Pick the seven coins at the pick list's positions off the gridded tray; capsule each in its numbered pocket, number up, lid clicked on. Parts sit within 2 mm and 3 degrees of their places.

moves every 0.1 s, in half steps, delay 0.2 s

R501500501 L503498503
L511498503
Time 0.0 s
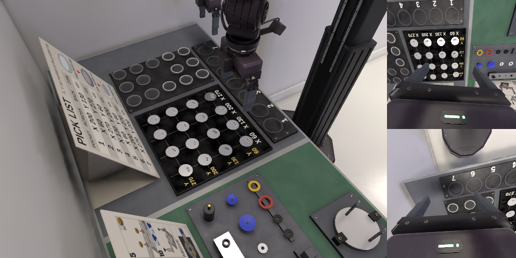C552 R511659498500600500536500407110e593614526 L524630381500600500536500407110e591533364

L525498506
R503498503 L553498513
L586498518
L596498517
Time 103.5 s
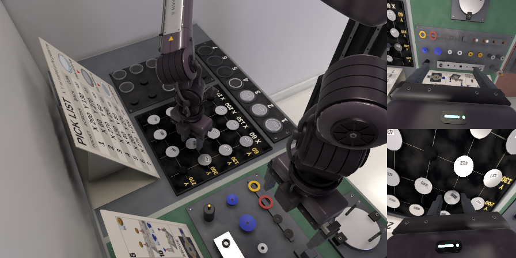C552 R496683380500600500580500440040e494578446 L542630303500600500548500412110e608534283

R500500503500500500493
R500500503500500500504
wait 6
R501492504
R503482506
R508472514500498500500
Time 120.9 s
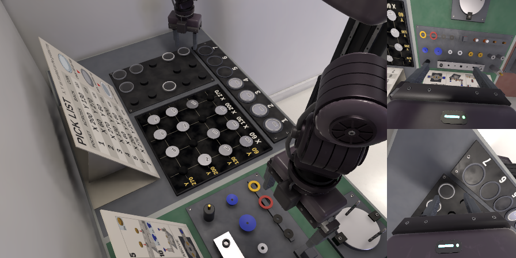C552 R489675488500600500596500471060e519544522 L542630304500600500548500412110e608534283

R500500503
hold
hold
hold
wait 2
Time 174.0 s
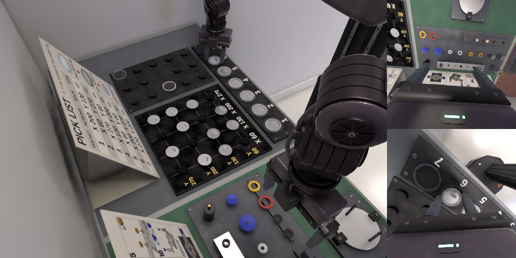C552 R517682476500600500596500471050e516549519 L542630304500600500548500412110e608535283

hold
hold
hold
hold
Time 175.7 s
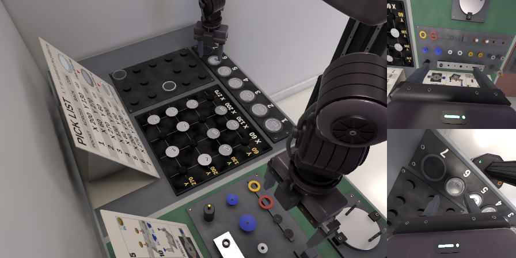C552 R511676471500600500596500471060e516548520 L542630304500600500548500412110e608534283

R420496429
R426498430
R433498434
R438500443
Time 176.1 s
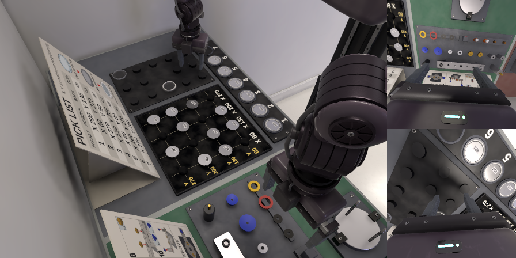C552 R493674456500600500596500471060e505553510 L542630304500600500548500412110e608534283

R453502456
R467502468
R481502482
R493500493
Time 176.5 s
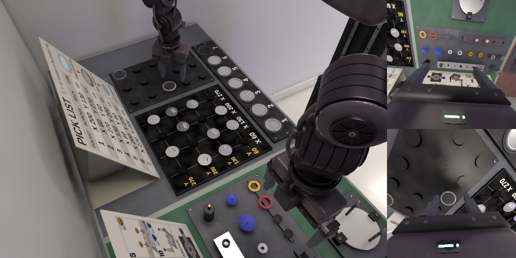C552 R479675443501600500596500471060e497558498 L542630304500600500548500412110e608534283

R500500500
hold
hold
hold
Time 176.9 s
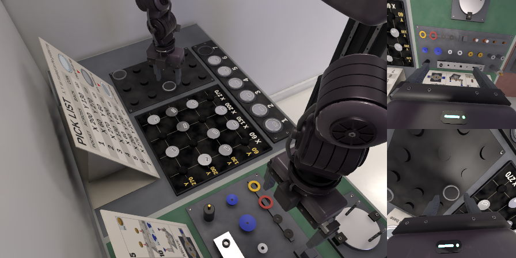C552 R476675440500600500596500471060e496559496 L542630304500600500548500412110e608534283

R501512501
R501526501e492508483
R501528501
R500520500
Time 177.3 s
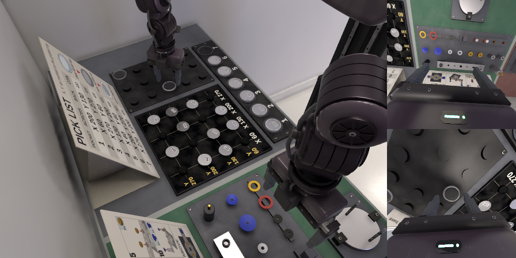C552 R476677441500600500596500471060e496559495 L542630304500600500548500412110e608534283

R503510500
hold
hold
R503498503500500500480
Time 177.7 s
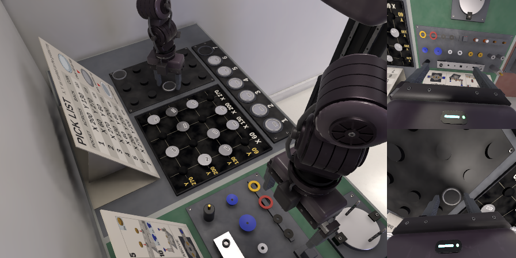C552 R476681440500600500596500471060e495561493 L542630304500600500548500412110e608534283

R501500501
hold
hold
hold
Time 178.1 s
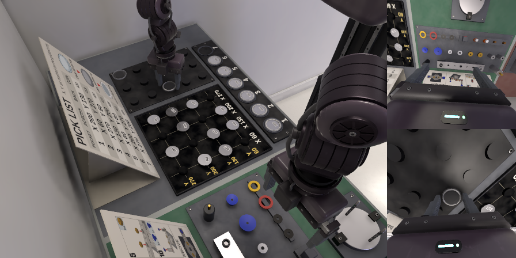C552 R476681441500600500596500471047e495561493 L542630304500600500548500412110e608534283

hold
R501500501499500501493
R501500501499500501504
hold
hold
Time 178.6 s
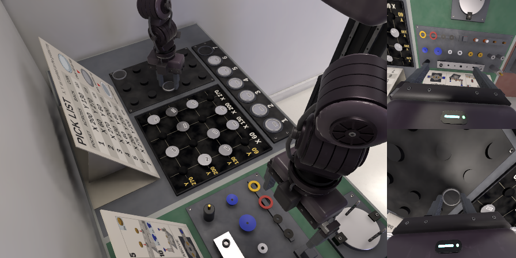C552 R476681441500600500596500471045e495561493 L542630304500600500548500412110e608534283

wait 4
R501492501
R503484503
R509476513
R519472526
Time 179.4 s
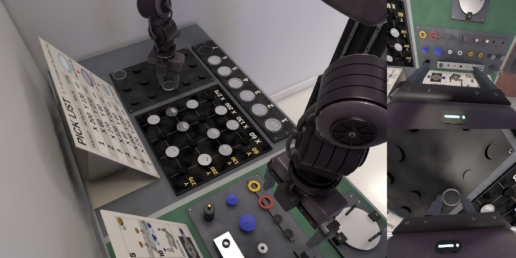C552 R476680441500600500596500471045e495561494 L542630304500600500548500412110e608534283

R532474549
R544480571
R551490584
R552498585
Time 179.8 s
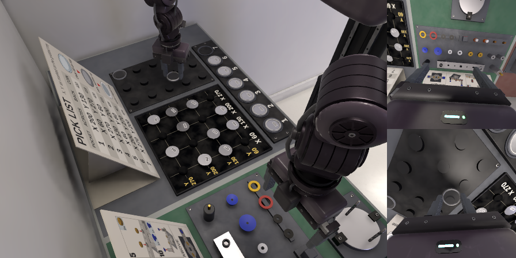C552 R481675449500600500596500471045e499557501 L542630304500600500548500412110e608534283

R554500584
R554498584
R552498585
R551500584
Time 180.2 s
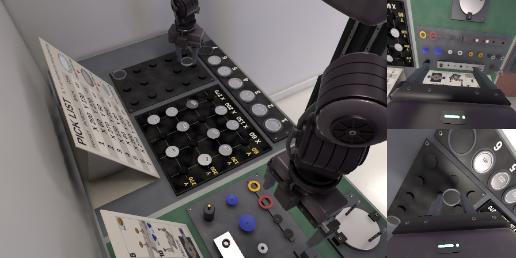C552 R493674468500600500596500471045e510550515 L542630304500600500548500412110e608534283

R548504578
R544508568
R535514552
R524516538
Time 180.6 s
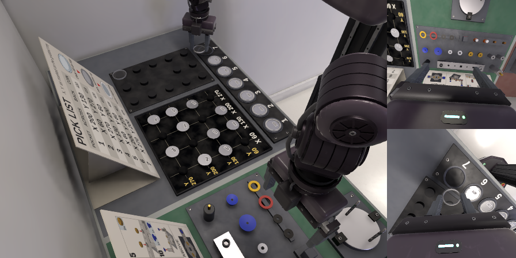C552 R504675485500600500596500471045e521543523 L542630304500600500548500412110e608534283

R513512520
R508506512
R504502504
hold
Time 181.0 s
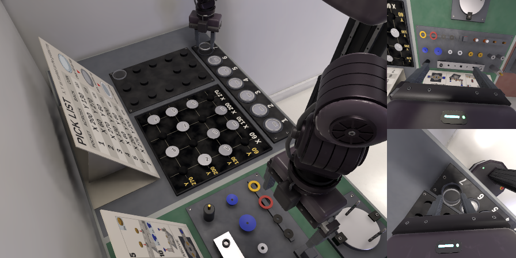C552 R508678492500600500596500471045e524541524 L542630304500600500548500412110e608534283

hold
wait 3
R503498497
hold
hold
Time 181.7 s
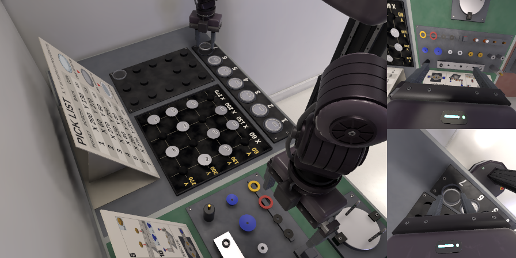C552 R508678493500600500596500471045e524541524 L542630304500600500548500412110e608534283

hold
R503510500
R501520501
R501520499
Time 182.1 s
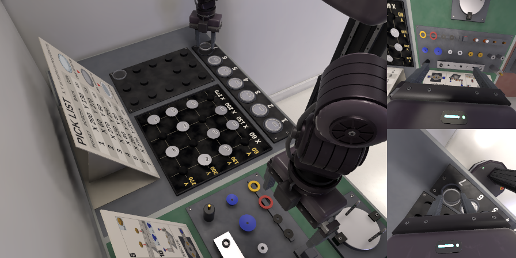C552 R509678493500600500596500471045e524541524 L542630304500600500548500412110e608534283

R503514500
R503508500
R501504501501500501510
hold
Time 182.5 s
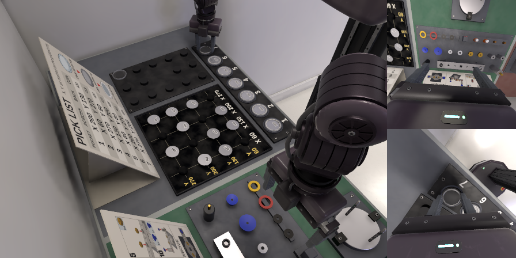C552 R509683492500600500596500471045e521544523 L542630304500600500548500412110e608534283

R501500501500500500500
hold
hold
hold
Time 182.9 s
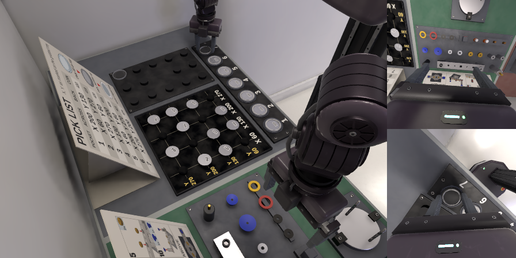C552 R509683493500600500596500471055e520544523 L542630304500600500548500412110e608534283

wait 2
R503492500
R503482497
R498474486
R493468469500498500497
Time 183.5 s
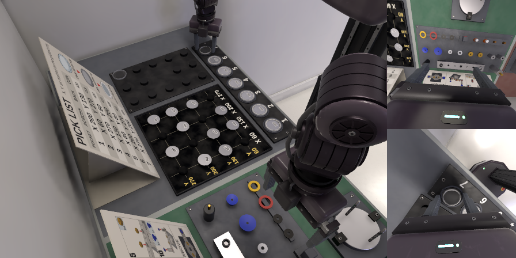C552 R509682493500600500596500471055e521544523 L542630304500600500548500412110e608534283

R482470443500494500500
R474476420500494500500
R472486409500492500500
R469492406500492500500
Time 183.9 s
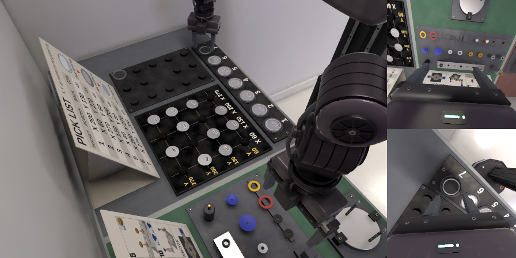C552 R506676485500600500596500473055e522542523 L542630304500600500548500412110e608534283

R468496404501492499500e437538447
R469498403500492500500
R468498404501492501500
R472500406500494500500
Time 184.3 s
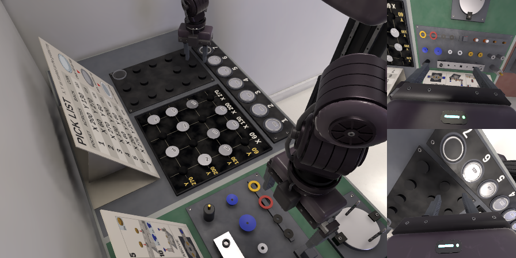C552 R499674465501600500598499479052e511550516 L542630304500600500548500412110e608534283

R469498403500494500500
R469498406500492500500
R469498406500492500500e455522414
R471500407500492500500
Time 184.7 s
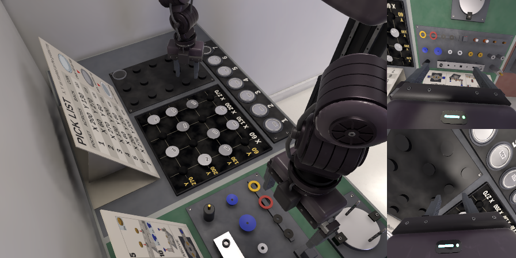C552 R491674443500600500599500484052e499557501 L542630304500600500548500412110e608534283

R472500411500492500500
R477504423500494500500
R481508441499496501500
R487510460
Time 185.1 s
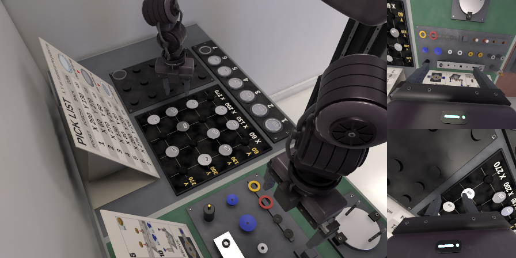C552 R483674422501600500600499491052e490562483 L542630303500600500548500412110e608534283

R494508479499498501500
R497504491
hold
R501500501
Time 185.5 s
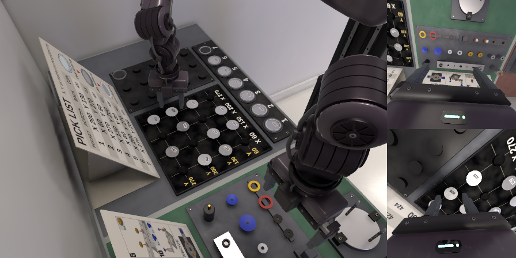C552 R480677412500600500600500493052e489565474 L542630303500600500548500412110e608534283

hold
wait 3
R501500504
R503500506
hold
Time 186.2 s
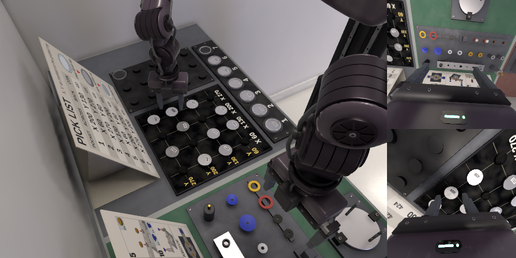C552 R480677412500600500600500493052e489565473 L542630303500600500548500412110e608534283

hold
R501498501
hold
R501506501
R500520503
R500526503
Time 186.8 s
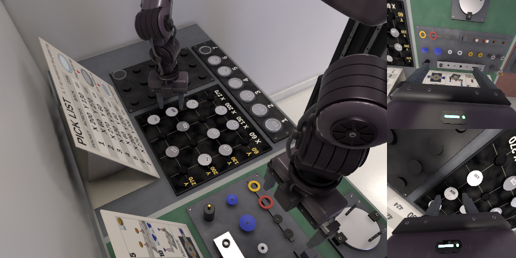C552 R480677412500600500600500493052e489565474 L542630304500600500548500412110e608534283

R501524501
R501516501
hold
R501500501
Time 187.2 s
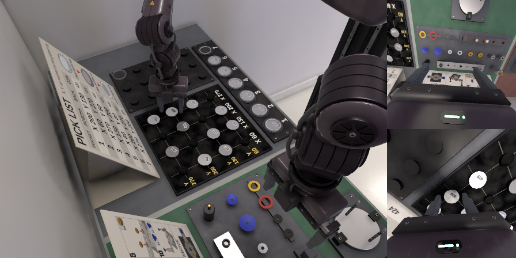C552 R480682412500600500600500493052e489568472 L542630304500600500548500412110e608534283

R501498501500500500481
R501500501
hold
hold
hold
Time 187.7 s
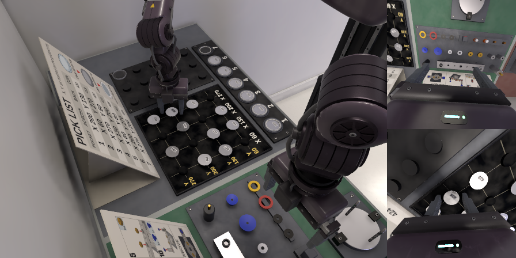C552 R480683412500600500600500493052e489568472 L542630304500600500548500412110e608534283

hold
hold
R501500501500500500493
R501500501500500500504
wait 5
R501492501
R501482504
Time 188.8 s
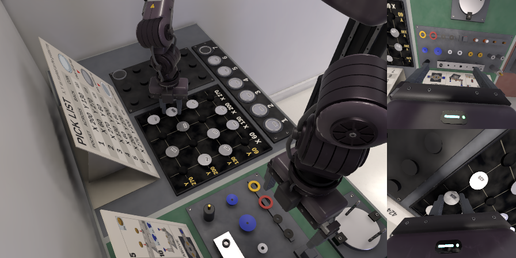C552 R480683412500600500600500493039e489569471 L542630304500600500548500412110e608534283

R507472516
R513466532500502500500
R519468559500506500500e504472551
R527474582500506500500
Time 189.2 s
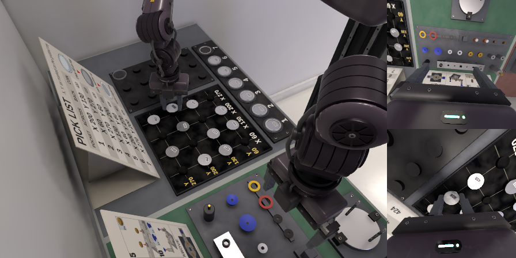C552 R481679414500600500600500493039e489567474 L542630303500600500548500412110e608534283

R534484595500506500500
R535492599500508500500
R535498596500508500500
R535500596500508500500
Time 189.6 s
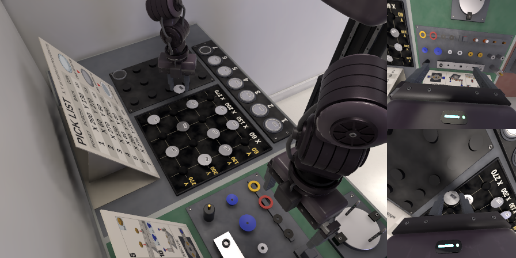C552 R487674432500600500599500488039e493561490 L542630304500600500548500412110e608534283

R535500596500508500500
R534498597500508500500
R534498597500508500500
R535500596500508500500
